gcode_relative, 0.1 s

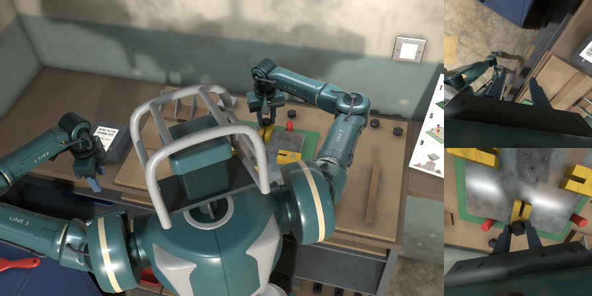R 546 -260 104, 0 0 -100, 4 100 0, 29. L 366 265 221, 0 0 -100, 96 -27 0, 48. Base. Camera -535 24 1280, 65 -8 -76, -22 -97 -9

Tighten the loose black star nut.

T1 G91 G1 X0.1 Y0.0 Z-0.5 A0.0 B0.0 C-11.9 S19.1
